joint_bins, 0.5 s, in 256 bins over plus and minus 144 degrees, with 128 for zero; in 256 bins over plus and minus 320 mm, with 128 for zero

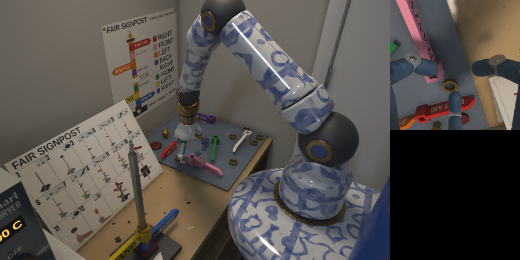R joints 5 47 -16 107 24 29 -77, 487 -136 78, 0 0 -100, 76 65 0, 46, tips 0 -31 133, 27 15 132, -27 16 132. Torso joints 571. Base. Camera 41 542 715, 44 -71 -54, -85 -53 1

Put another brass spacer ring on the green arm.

128 128 128 128 128 128 128 84 128 128 128 128 128 128 128 128 128 128 103 102 128
